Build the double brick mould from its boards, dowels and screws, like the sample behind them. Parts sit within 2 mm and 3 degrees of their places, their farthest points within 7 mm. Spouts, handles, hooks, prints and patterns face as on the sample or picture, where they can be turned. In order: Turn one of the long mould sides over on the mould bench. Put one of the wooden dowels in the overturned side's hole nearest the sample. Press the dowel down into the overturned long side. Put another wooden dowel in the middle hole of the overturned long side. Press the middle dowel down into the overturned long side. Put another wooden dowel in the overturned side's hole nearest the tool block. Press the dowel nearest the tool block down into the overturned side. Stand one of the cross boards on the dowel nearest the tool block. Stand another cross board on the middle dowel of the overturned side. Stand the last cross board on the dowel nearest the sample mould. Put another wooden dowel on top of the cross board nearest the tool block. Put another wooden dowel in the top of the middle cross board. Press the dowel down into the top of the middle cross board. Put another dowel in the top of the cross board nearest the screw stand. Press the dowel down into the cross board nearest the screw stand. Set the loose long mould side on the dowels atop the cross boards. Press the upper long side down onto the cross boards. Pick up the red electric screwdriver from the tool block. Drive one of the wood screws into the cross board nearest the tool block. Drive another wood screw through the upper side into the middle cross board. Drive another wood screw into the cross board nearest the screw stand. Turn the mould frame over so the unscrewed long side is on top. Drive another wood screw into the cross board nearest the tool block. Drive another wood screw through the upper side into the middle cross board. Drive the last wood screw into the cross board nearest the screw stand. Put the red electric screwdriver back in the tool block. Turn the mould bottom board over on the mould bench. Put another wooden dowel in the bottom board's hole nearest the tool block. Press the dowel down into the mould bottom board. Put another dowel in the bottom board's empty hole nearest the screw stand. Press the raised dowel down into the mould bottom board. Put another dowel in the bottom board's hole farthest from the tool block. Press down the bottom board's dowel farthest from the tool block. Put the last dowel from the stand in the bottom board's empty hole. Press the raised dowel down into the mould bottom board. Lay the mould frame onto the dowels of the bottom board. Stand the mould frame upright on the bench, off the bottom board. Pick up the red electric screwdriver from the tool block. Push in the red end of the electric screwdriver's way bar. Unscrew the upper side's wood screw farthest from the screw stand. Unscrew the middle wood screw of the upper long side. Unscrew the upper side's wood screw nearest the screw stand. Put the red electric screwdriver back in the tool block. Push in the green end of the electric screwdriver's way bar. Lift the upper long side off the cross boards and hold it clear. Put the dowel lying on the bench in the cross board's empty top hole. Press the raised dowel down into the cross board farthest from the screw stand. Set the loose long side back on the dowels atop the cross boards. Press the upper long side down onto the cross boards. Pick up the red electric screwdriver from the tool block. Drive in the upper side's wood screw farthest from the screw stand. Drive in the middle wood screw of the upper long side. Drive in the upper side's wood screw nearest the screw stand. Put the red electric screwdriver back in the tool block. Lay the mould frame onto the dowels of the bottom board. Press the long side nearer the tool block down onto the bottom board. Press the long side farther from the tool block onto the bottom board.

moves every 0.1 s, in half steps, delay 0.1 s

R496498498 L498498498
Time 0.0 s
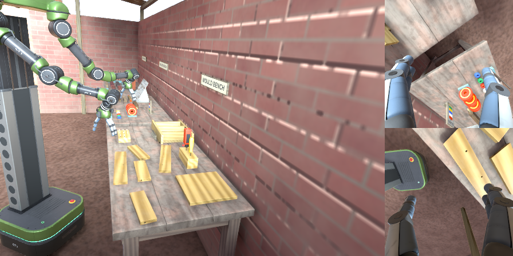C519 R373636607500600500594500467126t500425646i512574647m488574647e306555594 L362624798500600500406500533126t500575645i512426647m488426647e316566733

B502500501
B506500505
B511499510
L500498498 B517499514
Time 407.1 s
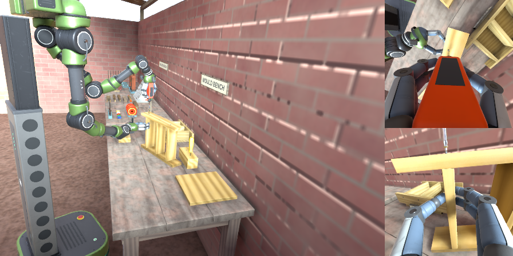C519 R429639663576501565565499424011t500488645i512516646m488516646e365600544 L432587665501600501564498577036t500526644i512473646m488474646e349579637

hold
Rt500525487i500471485m500472485
hold
R494506504
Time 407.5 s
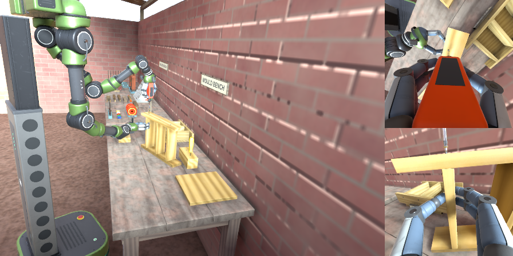C519 R429639663576501565565499424011t500488645i512516646m488516646e365600544 L432587665501600501564498577036t500526644i512473646m488474646e349579637

R492508504
R490510507500500502500
R488512509
R488514509
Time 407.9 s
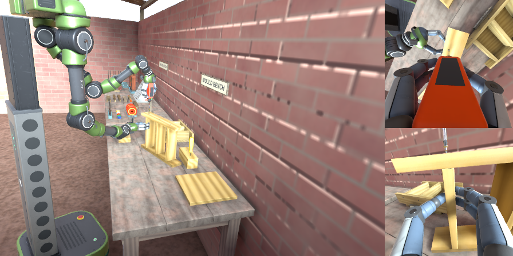C519 R429639663576500565565500424011t500488645i512517646m488517646e365600545 L432587665501600501564498577036t500526644i512473646m488474646e349579637

R487516511498500500500t500530481i500474488m500475489
R487518511
R487518511
R486518509498500502500
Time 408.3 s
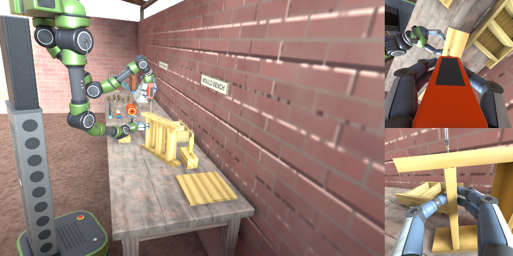C519 R428639664577499564564499423011t500491643i512520646m488520646e366599546 L432587664501600502564498577036t500526644i512473646m488474646e349579637

R488518507
hold
hold
L494518504
L492522506
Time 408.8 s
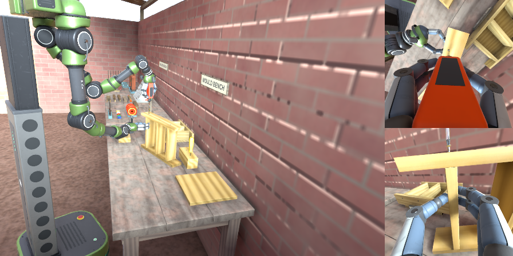C519 R428640664578499563563499422011t500492643i512521647m488521646e366599546 L432587664501600502564498577036t500526644i512473646m488474646e349579637

L492524506
R490518507 L492528506
L492528506
L492530506
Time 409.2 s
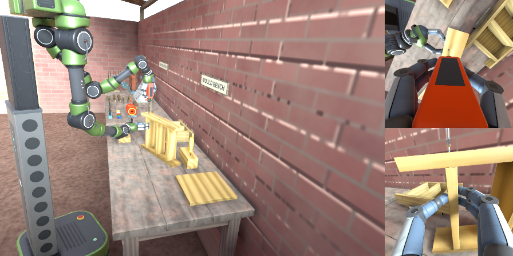C519 R428640664578499563563499422011t500493643i512521647m488521647e366599546 L432587665502600502564498577036t500526644i512473646m488474646e349579638

hold
hold
L494532504
hold
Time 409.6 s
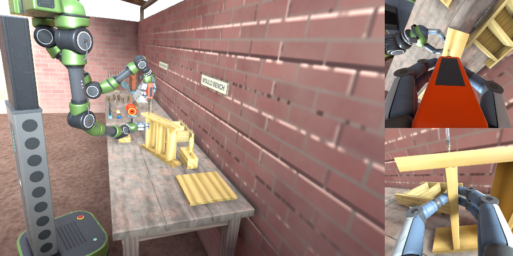C519 R428640664578499563563499422011t500493643i512521647m488521647e366599546 L431587665503600501564497577036t500526644i512473646m488474646e348579638

L494532504
hold
L494532506
L494532506
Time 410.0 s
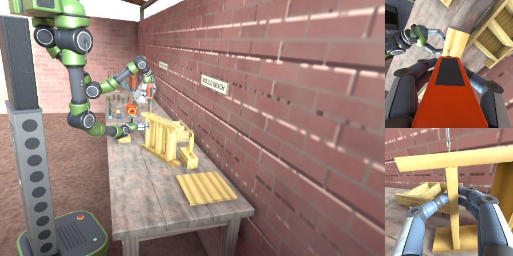C519 R428640664578499563563499422011t500493643i512521647m488521647e366599546 L431588665503600501564497577036t500526644i512473646m488474646e348580638

L494534504
hold
L494534504498504506500
hold
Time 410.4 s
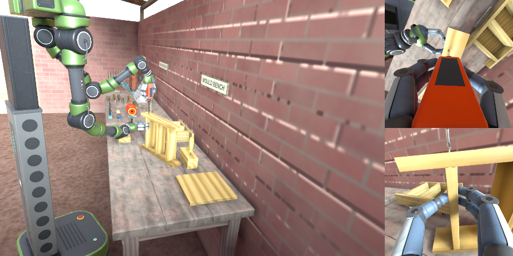C519 R428640664578499563563499422011t500493643i512521647m488521647e366599546 L431588665503600501564497577036t500526644i512473646m488474646e348580638

L494534504
L494534504
L494536504
hold
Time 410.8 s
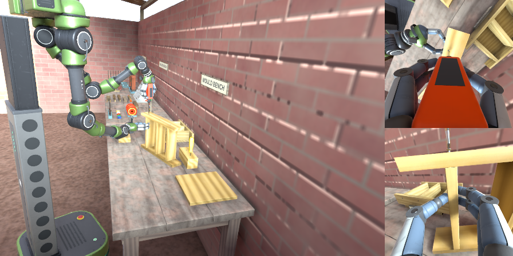C519 R428640664578499563563499422011t500493643i512521647m488521647e366599546 L431588665503600501564497577036t500526644i512473646m488474646e348580638

L494536504
hold
L494536506
L492538506
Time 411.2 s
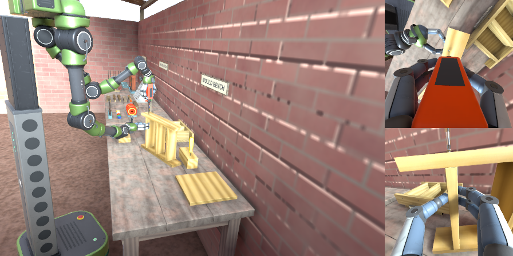C519 R428640664578499563563499422011t500493643i512521647m488521647e366599546 L431589665503600501564497577036t500526644i512473646m488474646e348580637

hold
L492538504
L494538504
L494538504
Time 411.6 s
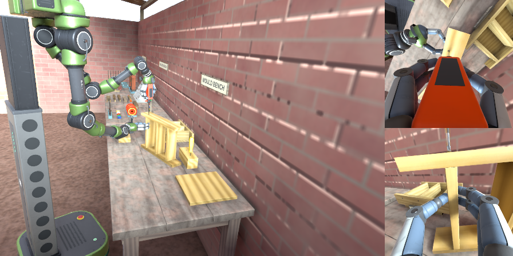C519 R428640664578499563563499422011t500493643i512521647m488521647e366599546 L431589665503600501564497577036t500526644i512473646m488474646e347580638

L494538504
L494540504
hold
hold
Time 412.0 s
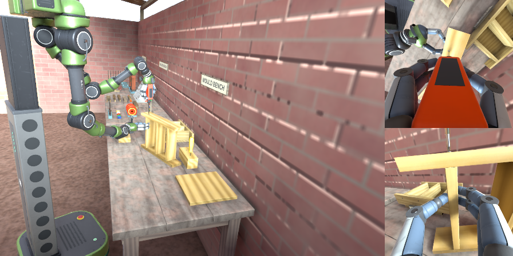C519 R428640664578499563563499422011t500493643i512521647m488521647e366599546 L431589665503600501564497577036t500526644i512473646m488474646e347580637

hold
hold
hold
hold
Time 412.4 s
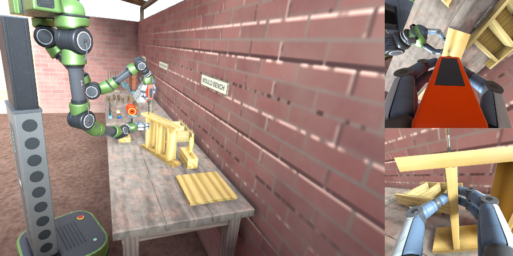C519 R428640664578499563563499422011t500493643i512521647m488521647e366599546 L431589665503600501564497577036t500526644i512473646m488474646e347580637

hold
hold
hold
hold
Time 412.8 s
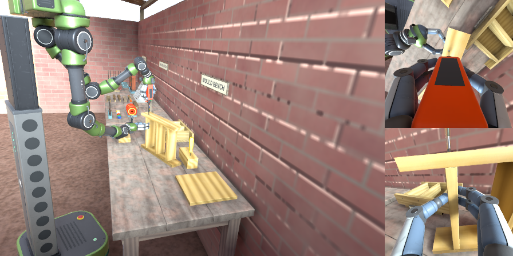C519 R428640664578499563563499422011t500493643i512521647m488521647e366600546 L431590665503600501563497577036t500526644i512473646m488474646e347581637

hold
hold
hold
R496510502498494502500 L494530504
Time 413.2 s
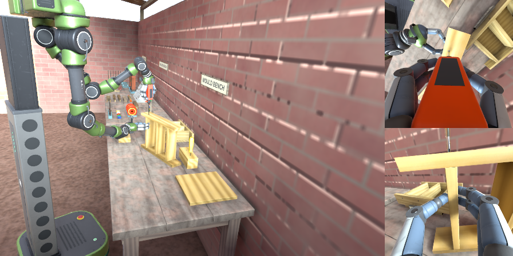C519 R428640664578499563563499422011t500493643i512521647m488521647e366599546 L431590665503600501563497577036t500526644i512473646m488474646e347581637

R502504496498490502500 L496526504
R508498492498486504500 L498520504
R511492487498486502500 L498512502
R511488487500488502500 L498506500
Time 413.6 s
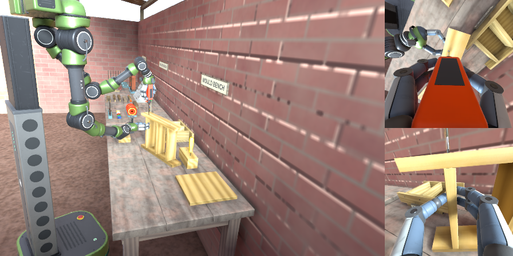C519 R428639663574501568568499426011t500489644i512518646m488518646e365600544 L431590666502600500563499578036t500526644i512473646m488474646e348580638

R509486489500490500500i500474489m500475489 L500498498
R508486492i500477490m500478490 L498488496
L498476496
L494462496
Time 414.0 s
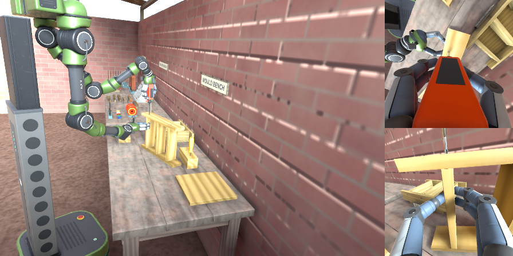C519 R430639662571502571571499429012t500487644i512516646m488516646e364600542 L433588665502600499564500577036t500526644i512474646m488474646e349579638

L492456498
Rt500532480m500478491 L496464498
L498480498502500502500
L498494498
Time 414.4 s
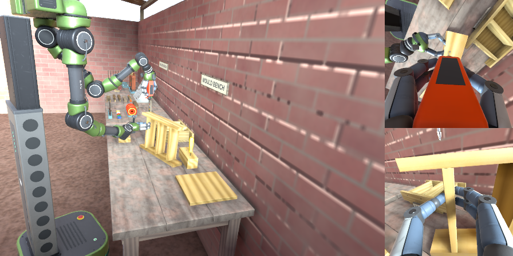C519 R430638662571502570571499429012t500488644i512517646m488516646e364600542 L432583665500600500565500576036t500526644i512473646m488474646e351577638

hold
hold
hold
hold
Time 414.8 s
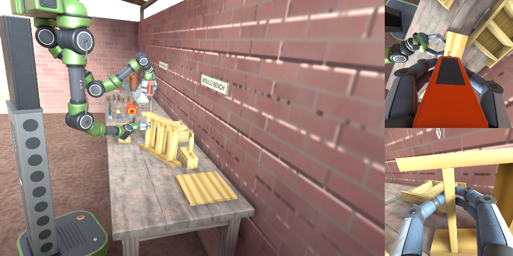C519 R430638662571502570570499429012t500488644i512517646m488516646e364600542 L432583665500600501565500576036t500526644i512473646m488474646e352577638

hold
L496498498
hold
hold
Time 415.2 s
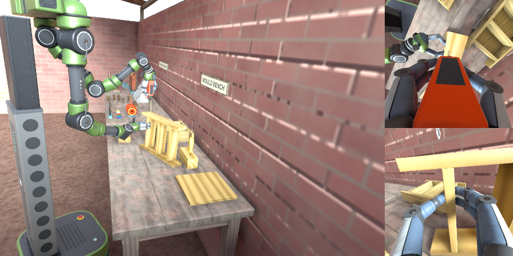C519 R430638662571502570570499429012t500488644i512517646m488516646e364600542 L432583665500600501565500576036t500526644i512473646m488474646e351577638

Rt500532479m500478491
hold
hold
R496498494
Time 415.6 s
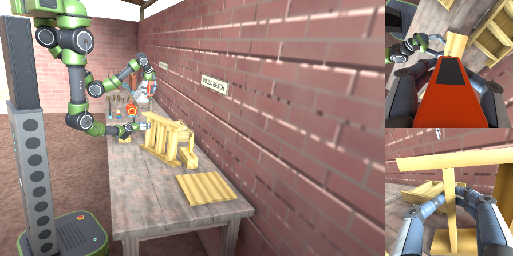C519 R430638662571502570570499429011t500488644i512517646m488516646e364600542 L432583665500600501565500576036t500526644i512473646m488474646e351577638

R495498490
R495498486
R495498486
R497500488
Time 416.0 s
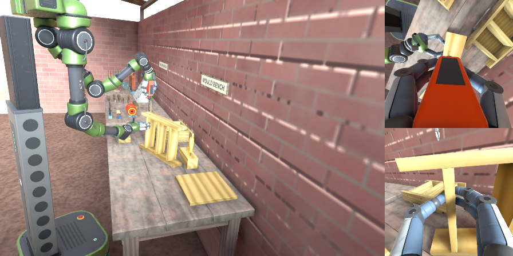C519 R430638661571501571571499429011t500488644i512517646m488516646e363600541 L432583665500600501565500576036t500526644i512473646m488474646e351577638

R497500490
hold
hold
hold
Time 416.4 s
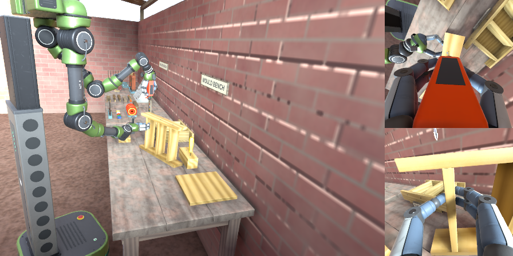C519 R429638659571501571571499429011t500488644i512517646m488517646e363599540 L432583665500600501565500576036t500526644i512473646m488474646e351577638

hold
R496500494502500500500
R496504492504500498500
R493506490504500496500
R493506490506500496500
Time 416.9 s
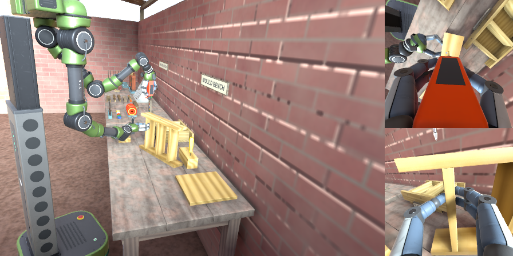C519 R429639659571500571571500429011t500488644i512517646m488517646e363599540 L432583665500600501565500576036t500526644i512473646m488474646e351577638

R493506490
R494504492504500498500
hold
R498502496502500498500
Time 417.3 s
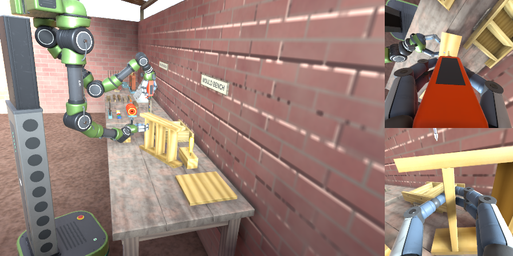C519 R428639658571497570570500429011t500488644i512517646m488517646e363599540 L432583665500600501565500576036t500526644i512473646m488474646e351577638

hold
hold
hold
Rt500525485i500482493m500483494 L498482498500500498500
Rt500509496i500494498m500494498 L498470496
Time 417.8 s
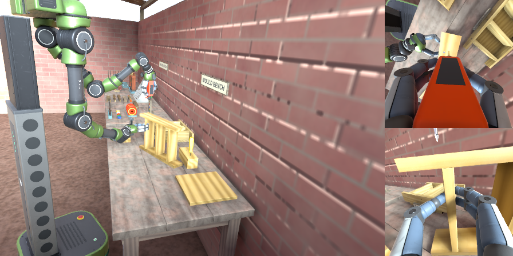C519 R428639658571496570570500429011t500488644i512517646m488517646e363599540 L432583665500600501565500576036t500526644i512473646m488474646e351577638

Rt500499500i500501500m500501500 L498472498
R498502494t500498500i500502500m500502500 L498482498
R485502483t500497500i500503500m500503500
R468500468t500497500i500504500m500504500
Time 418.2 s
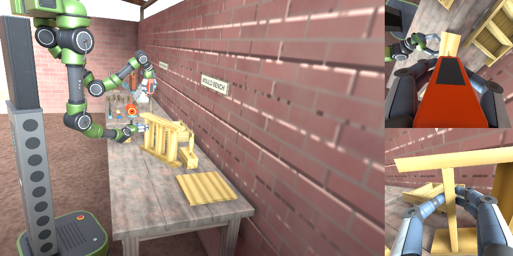C519 R428639657571496570570500429016t500486644i512519647m488518646e363599540 L432579665500600501565499576036t500526644i512473646m488474646e353576638

R453488451t500489500i500507500m500507500
R448470439t500488501
R456436436t500491501
R468406440
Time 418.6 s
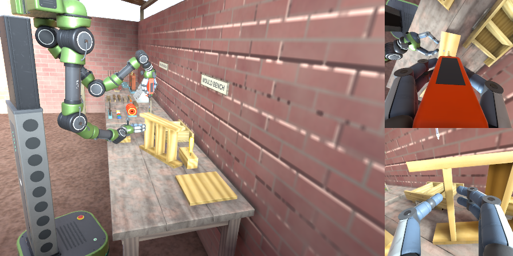C519 R422638650571496570570500429030t500477645i512524647m488524646e358599531 L432579665500600501565499576036t500526644i512473646m488474646e353576638

R477386443
R481380445
R481380445
R483384447
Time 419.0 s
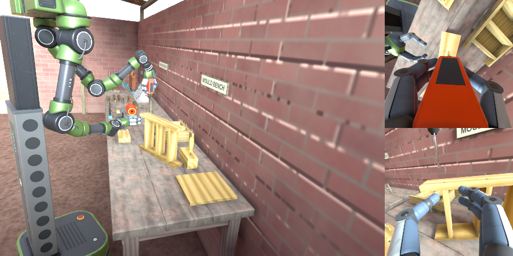C519 R417620640571497571571500429036t500473645i512526647m488526646e350594517 L432579665500600501565499576036t500526644i512473646m488474646e353576638

R488418463
R491458481
hold
hold
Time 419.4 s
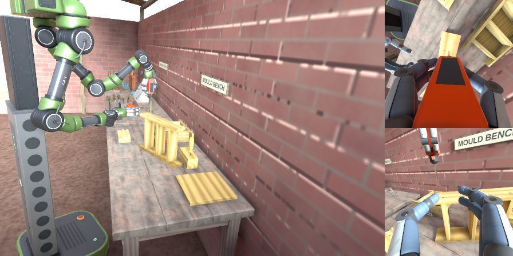C519 R415605633571496570571500429036t500473645i512526647m488526646e344590509 L432579665500600501565499576036t500526644i512473646m488474646e353576638

hold
R498498500
hold
hold
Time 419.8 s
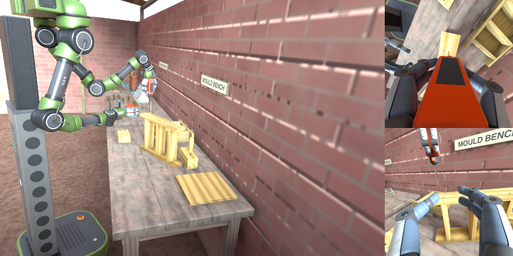C519 R415605633571496570570500429036t500473645i512526647m488526646e344590509 L432579665500600501565499576036t500526644i512473646m488474646e353576638

L496494498
hold
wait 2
B500500499
B503497491
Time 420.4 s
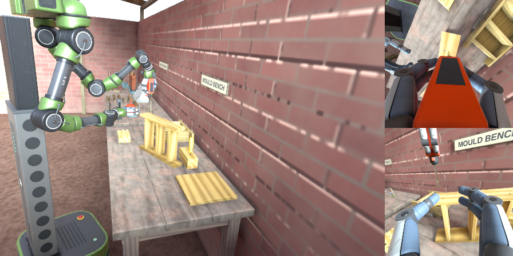C519 R415605633571496570570500429036t500473645i512526647m488526646e343590509 L432579665500600501565499576036t500526644i512473646m488474646e353576638

B508491477
B513484461
B517478447
B520473437
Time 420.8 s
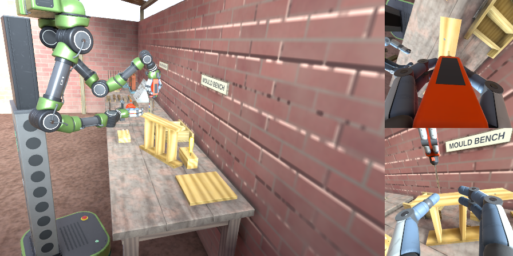C519 R428605621578496562562499422036t500473645i512526647m488526646e344590505 L448579651501600500573499569036t500526644i512473646m488474646e367576632

B521471432
B521472432
B519474436
B516478445
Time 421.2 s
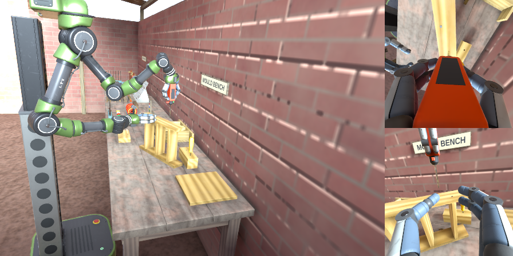C519 R449605596588496548548500412036t500473645i512526647m488526646e345590498 L475579621500600501584499555036t500526644i512474646m488474646e387576620

L490494505 B513483457
B509489472
B504495488
hold
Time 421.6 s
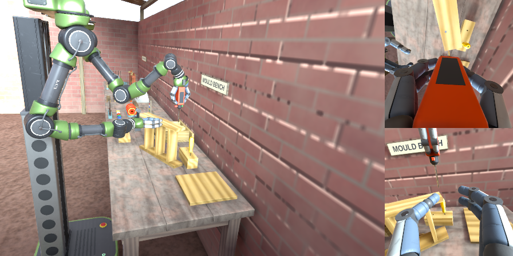C519 R459605578593496537537500407036t500473645i512526647m488526646e344590492 L487579601500600501589499545036t500526644i512473646m488474646e403576608

hold
hold
hold
hold
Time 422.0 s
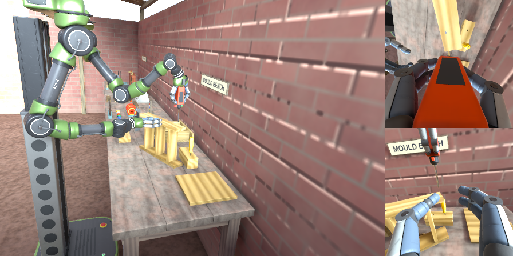C519 R458605579593496537537500407036t500473645i512526647m488526646e344590492 L486579602501600500589499545036t500526644i512473646m488474646e403576608

hold
hold
hold
hold
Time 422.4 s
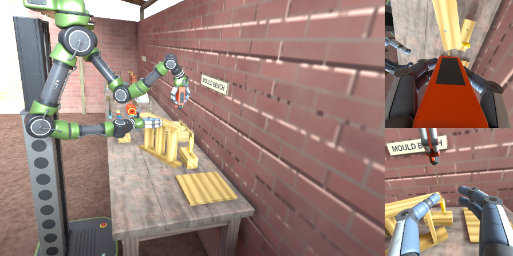C519 R459605579593496537537500407036t500473645i512526647m488526646e344590492 L487579601500600501589499545036t500526644i512473646m488474646e403576607

hold
hold
hold
L516502539502506500500
L537510578504514502500
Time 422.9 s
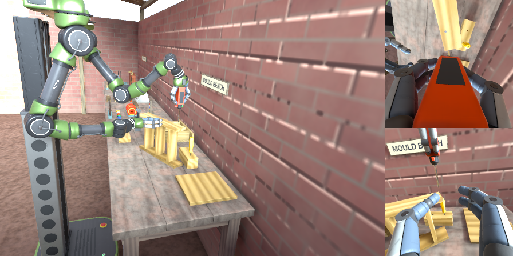C519 R458605579593496537537500407036t500473645i512526647m488526646e344590492 L486579601501600500589499545036t500526644i512473646m488474646e403576607

L548524605504516502500
L548542607502516502500
L541566592500512500500
L532588574498508498500
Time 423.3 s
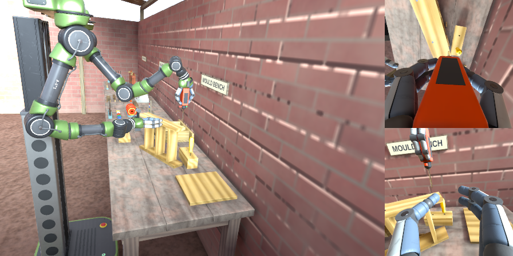C519 R459605579593496537537500407036t500473645i512526647m488526646e344590492 L494583616499600503593500537036t500526644i512474646m488474646e406574615

L523606555498506498500
L517614543
L514620535
L514620531498502496500
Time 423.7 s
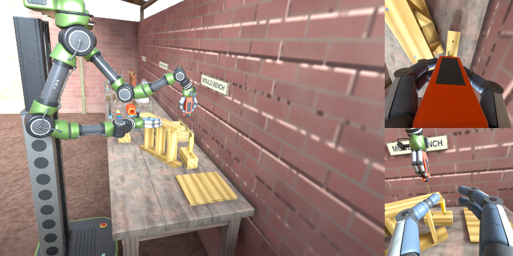C519 R458605579593496537537500407036t500473645i512526647m488526646e344590492 L499601628499600501594501533036t500526644i512474646m488474646e403577621

L510620527
L507612522
L503598514
L500582506
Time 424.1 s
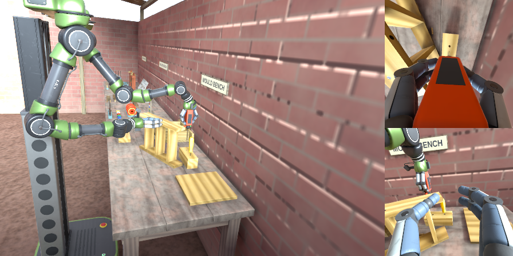C519 R458605579593496537537500407036t500473645i512526647m488526646e344590492 L502622633500600500595500532036t500526644i512474646m488474646e400579623

L498550500
L498522498
hold
hold
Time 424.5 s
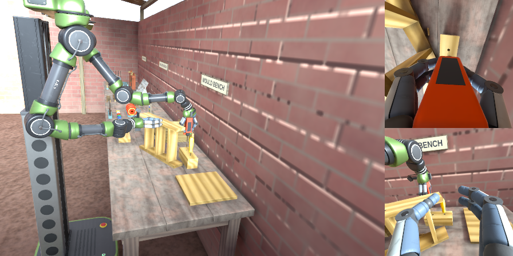C519 R458605579593496537537500407036t500473645i512526647m488526646e344590492 L502633634500600500595500533036t500526644i512474646m488474646e399580623

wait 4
L500496500
hold
hold
hold
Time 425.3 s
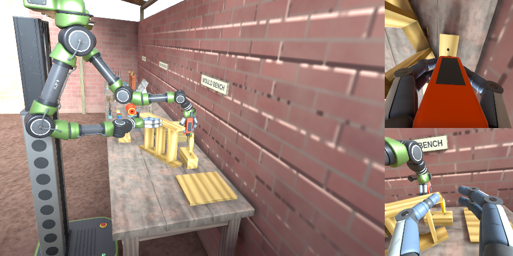C519 R458605579593496537537500407036t500473645i512526647m488526646e344590492 L503633634501600500595499533036t500526644i512474646m488474646e399580623

L496502500
L494510500
L494514500498500502500
L494514500
L498512500
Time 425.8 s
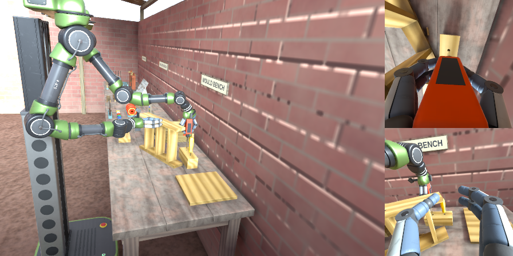C519 R458605579593496537537500407036t500473645i512526647m488526646e344590492 L502636634500600500595500533036t500526644i512474646m488474646e399580623

L498514500
L498512500
L498510500
hold
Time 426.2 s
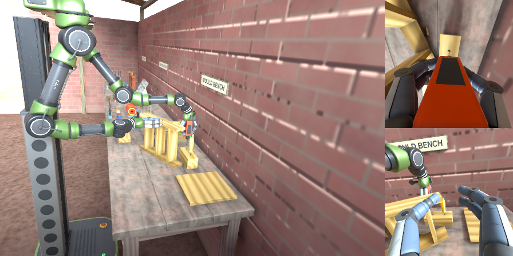C519 R458605579593496537537500407036t500473645i512526647m488526646e344590492 L502639634500600500595501532036t500526644i512474646m488474646e399580623

hold
hold
hold
L496512498
L496530498502500498500
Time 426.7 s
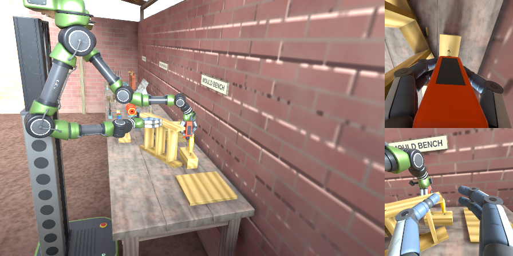C519 R458605579593496537537500407036t500473645i512526647m488526646e344590492 L502639634500600500595501533036t500526644i512474646m488474646e399580624

L496546500
L496550500
L498544500
L498538500
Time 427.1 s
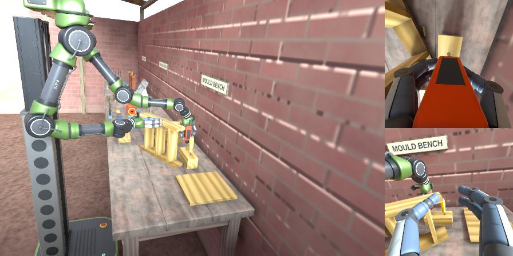C519 R458605579593496537537500407036t500473645i512526647m488526646e344590492 L502648634500600500595500533036t500526644i512474646m488474646e399580623

L498528500
L498518500
hold
hold
